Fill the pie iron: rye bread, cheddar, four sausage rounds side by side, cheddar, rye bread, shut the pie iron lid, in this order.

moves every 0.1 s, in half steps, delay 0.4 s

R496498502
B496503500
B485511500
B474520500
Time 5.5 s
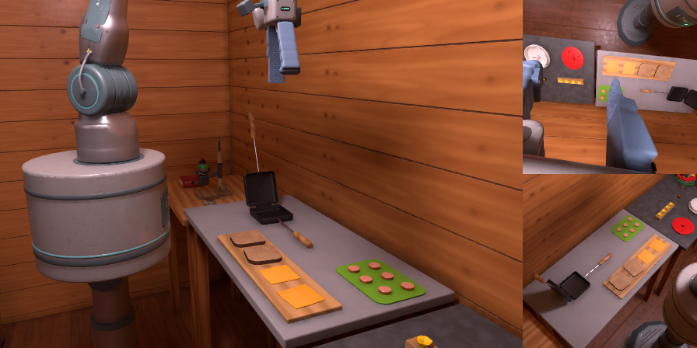C514 R506510467500600500479500598090e422416502

B469524500
B472521500
B483513500
hold
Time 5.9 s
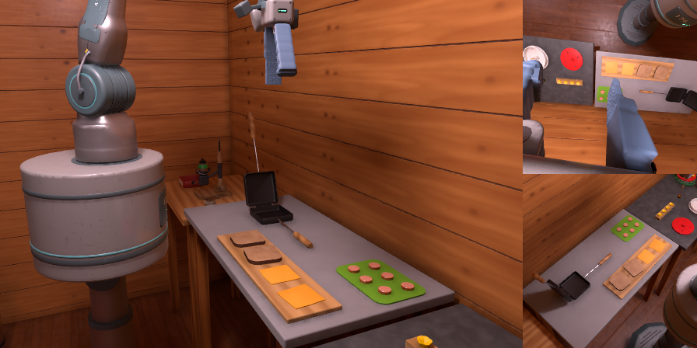C514 R500511470500600500479500598090e414416506

hold
hold
hold
hold
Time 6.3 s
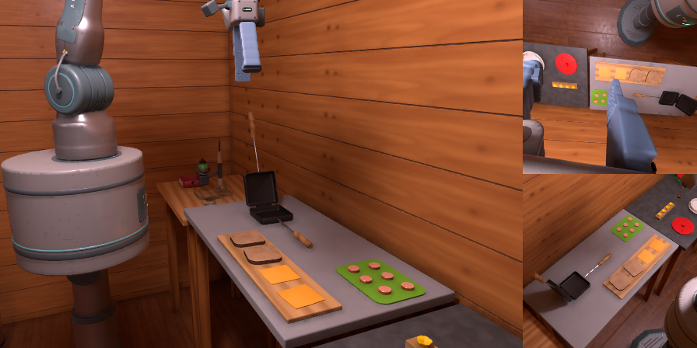C514 R489510476501600499479501598090e406417509

R498520527
R510548549499504497500
R516566564499510494500
R514570572500516488500
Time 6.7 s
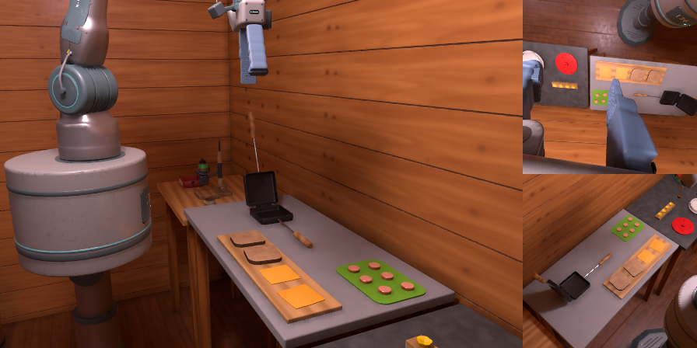C514 R490510475500600500479500598090e406416509

R512574576502522485500
R510574575503526480491
R512572571504528479500
R512570568505530477484
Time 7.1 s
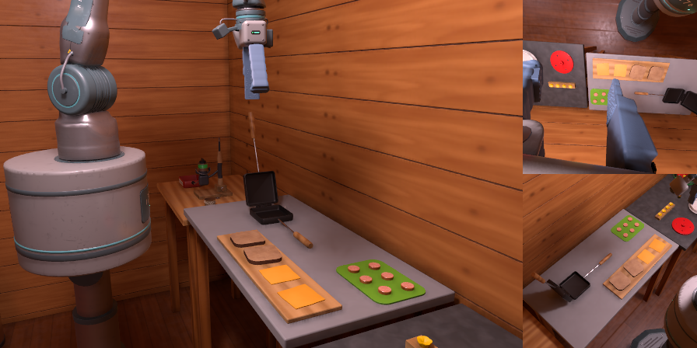C514 R494524487504600499486502599090e409417511

R512564564508532476500
R510560560509532478494
R507556556512530477500
R508554555514530478494
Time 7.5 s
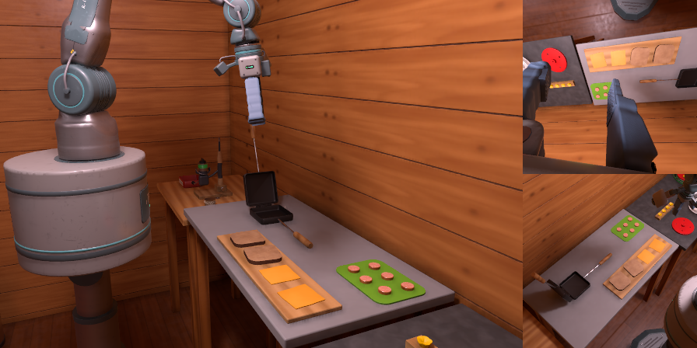C514 R497540502518598499507500600074e412417515

R507552554513530480500
R505554553514530481493
R504554554517530480500
R503552552517530480494
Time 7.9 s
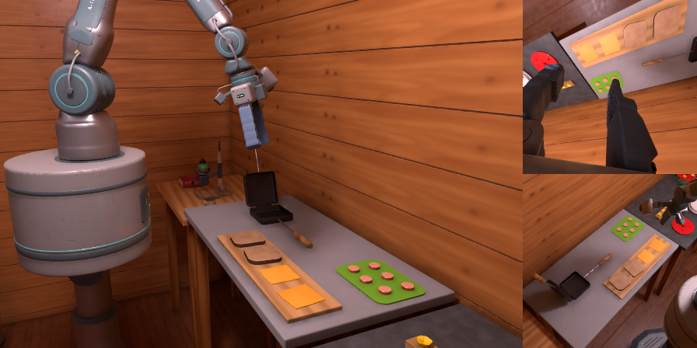C514 R500553515533594500529490595062e417419517

R502552553519528481500
R501552555521528482493
R501554555521526482500
R499556554523524482493
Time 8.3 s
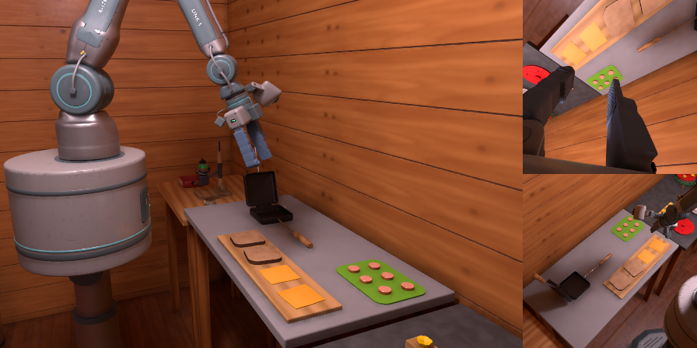C514 R501565526546589502547474584049e428423522

R498558556525524483500
R496558556525524483497
R493560557527522484500
R489564559529518483500
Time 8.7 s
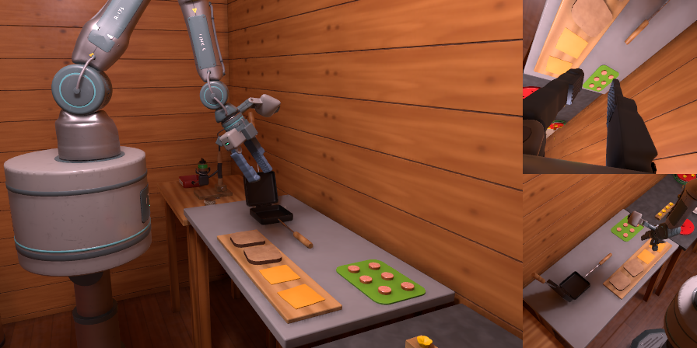C514 R502577538558582505558455568034e442433530

R483570562529516483500
R475574562530514486500
R468576563529510487500
R463576559528506489500
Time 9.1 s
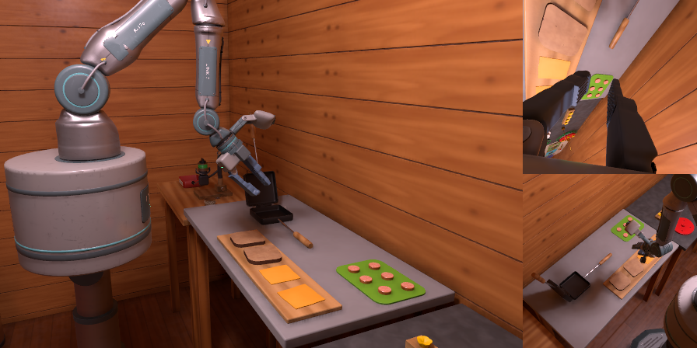C514 R501591550568572510561436547031e457450544

R457574554524502491500
R459570547520500494500
R466556533514498497500
R475540517
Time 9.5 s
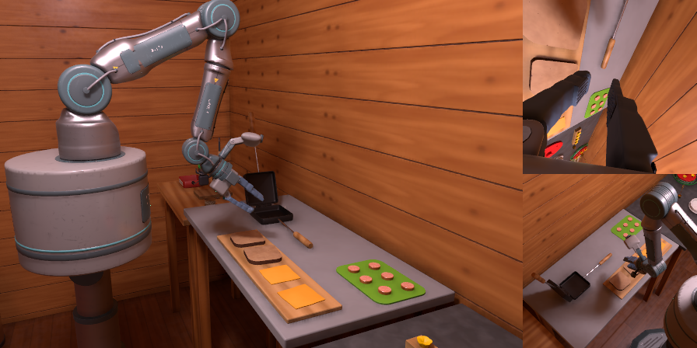C514 R495608564576562519557422526031e466476563

R487520506
hold
hold
hold
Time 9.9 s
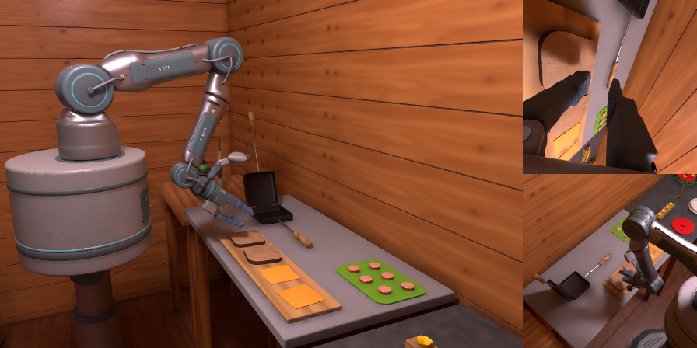C514 R488621572578558525555418518031e466496576

hold
hold
hold
R498496496
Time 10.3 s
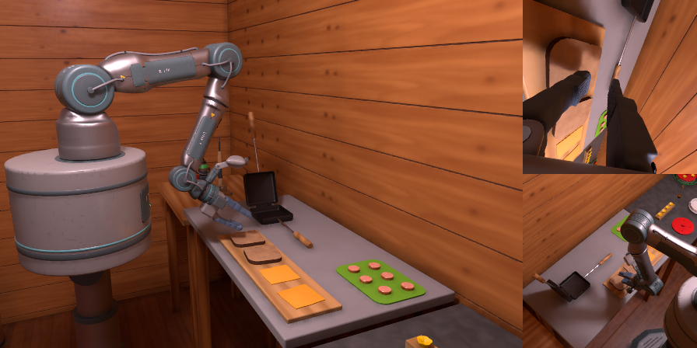C514 R488622572577558525555419518031e466497576

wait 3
R498514499
R500530500
R501538498
R499534497
R498522499
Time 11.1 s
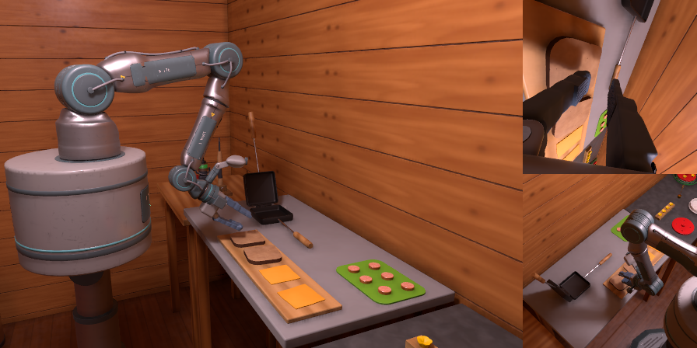C514 R488623572577558525555419519031e466498576

R497508498
R489500495502498501500
R480498490502496501500
R472498488500494500500
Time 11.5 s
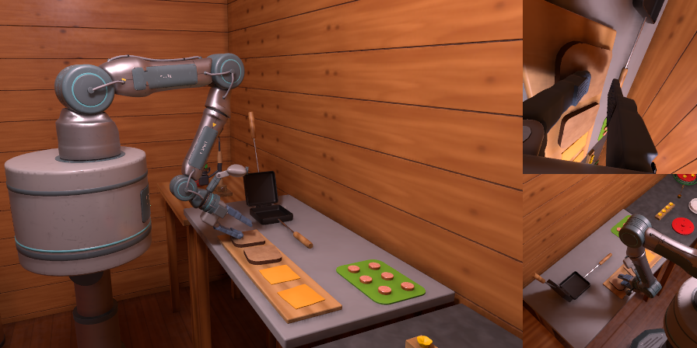C514 R488630572577558525555418518031e467506577

R469498485500494500500
R465500485500494500500
R466498486501492498500
R470498488501492498500
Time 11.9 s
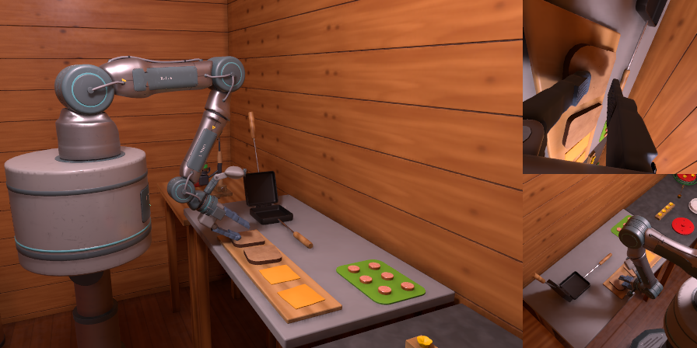C514 R485630571577558528555419520031e467508576

R476498490
R487498494500498500500
hold
hold
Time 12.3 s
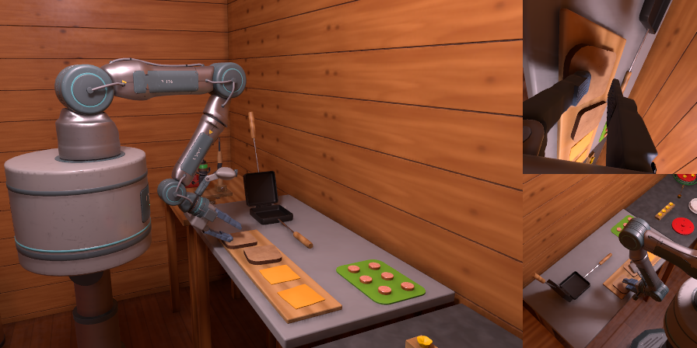C514 R478631569575558532553418522031e469512575

R493498496
R490498494
R492498495
R495496497499500502500
R499492497496500510500
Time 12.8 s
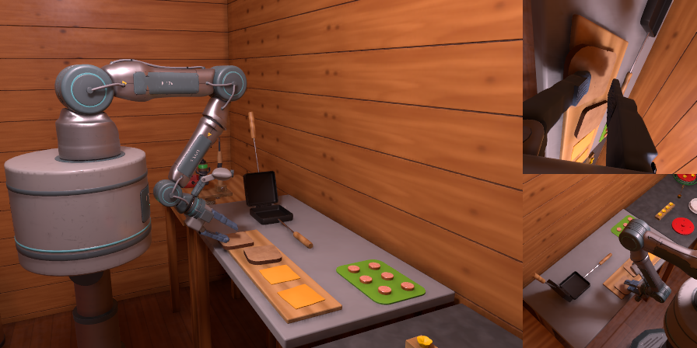C514 R476631568575558532553418523031e469514575

R498488496493502519500
R482494491489502526500
R464506487486500529500
R462522486493500519500
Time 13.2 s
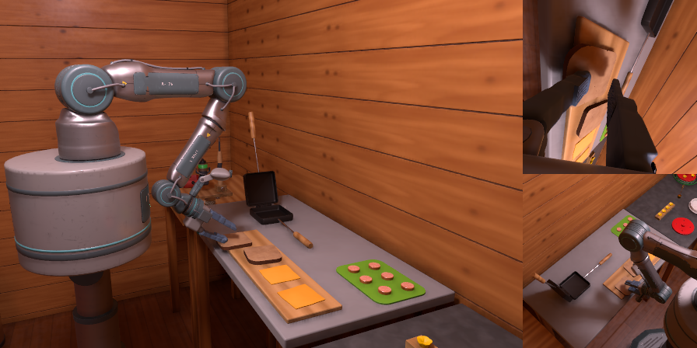C514 R475630568574559532554419524031e469511575

R471532486
R488532493
R503524499500500500500
R510514504
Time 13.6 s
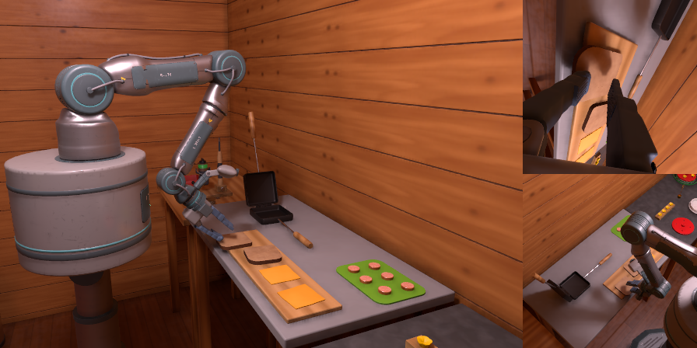C514 R470631566562574526568432529031e468502574

R511506505499500502500
R508504503494500513500
R504508500491500522500
R501504498494500517500
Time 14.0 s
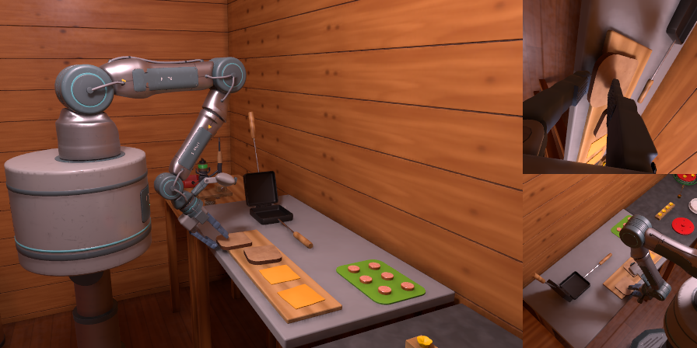C514 R469638565561575526569433529031e468508575

hold
hold
hold
R498498499500500500490
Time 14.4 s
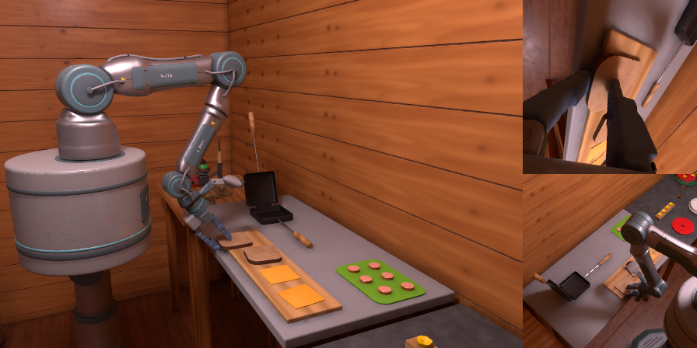C514 R471639566553581523575442532031e469500572

R498498499500500500490
R498498499500500500490
hold
R499498497500500500490
R499498497500500500490
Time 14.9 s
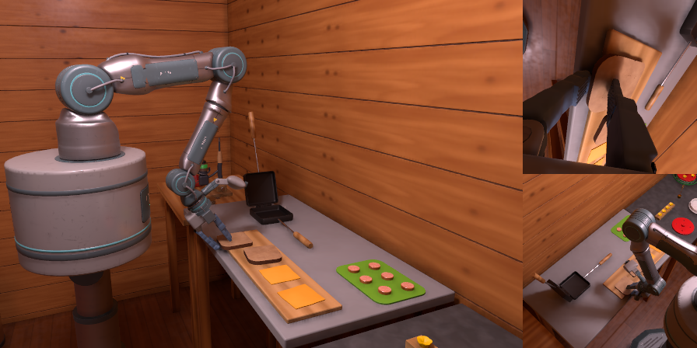C514 R470639566552582522576443532031e469500572

R499498497500500500497
hold
R498498499500500500496
hold
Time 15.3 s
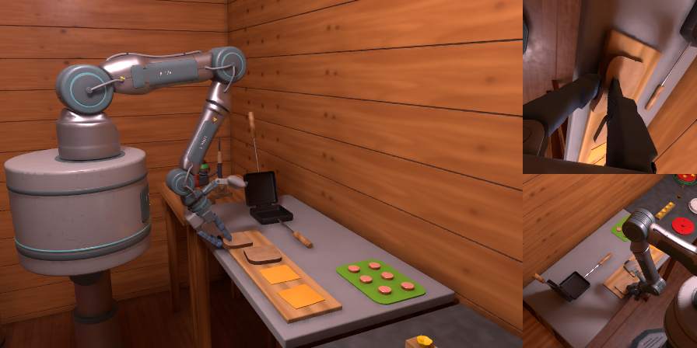C514 R470639566552582522576443532012e469500572

R502490501502500497500
R508472503504500490500
R515458507506500483500
R521450508509500478500
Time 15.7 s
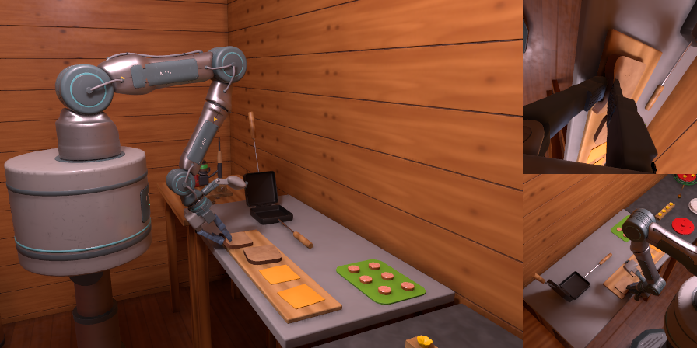C514 R470639566552583522576444532007e469500572

R524448510512500472500
R527448510514500471500
R525448509511500474500
R520446505508500479500
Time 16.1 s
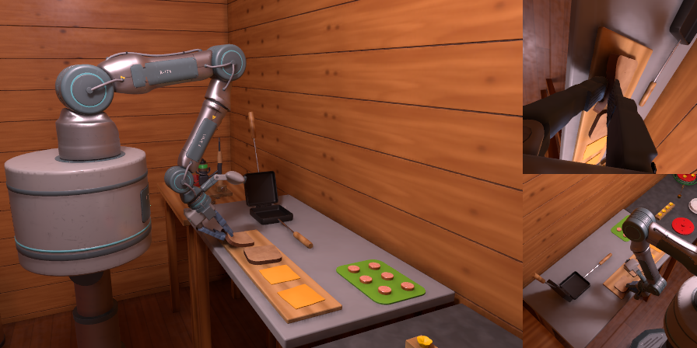C514 R473633567559577525571436530007e468498573

R512454503507500485500
R504476500
hold
hold
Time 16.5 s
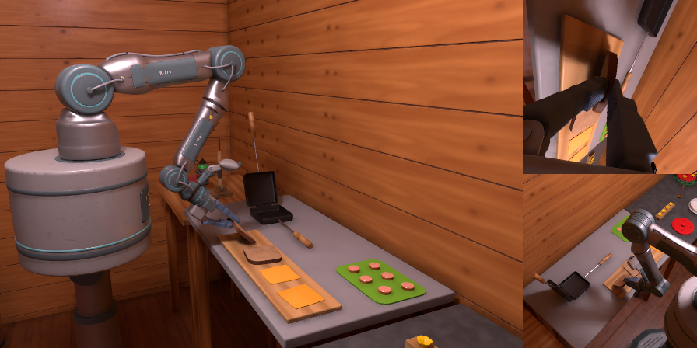C514 R479622570572562530557422524007e468498574

hold
hold
hold
hold
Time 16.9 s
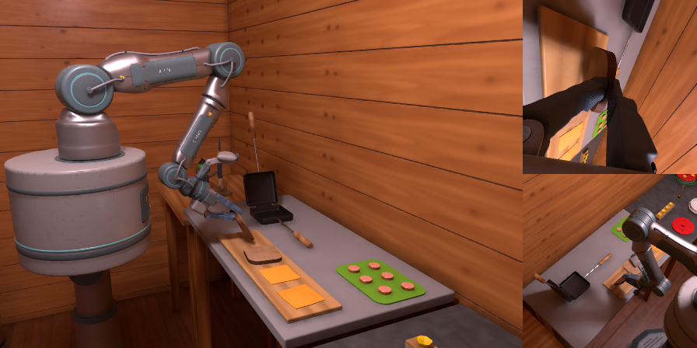C514 R480618570575558532554419522006e468497573

hold
hold
hold
hold
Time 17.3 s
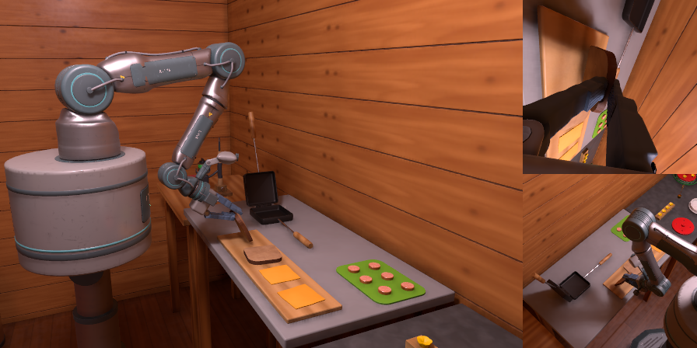C514 R480618570575558532554419522006e468497573

hold
hold
hold
hold
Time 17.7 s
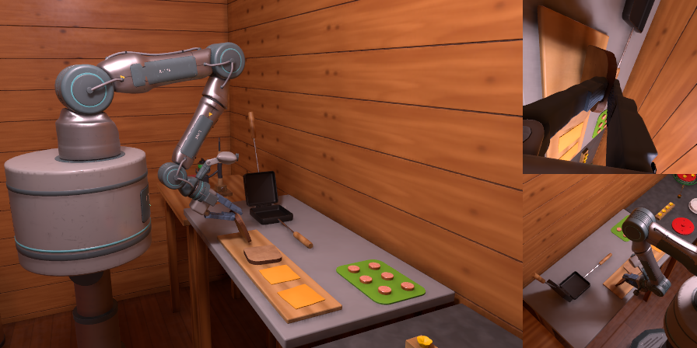C514 R480618570575558532554419522006e468497574

hold
hold
hold
R507498526
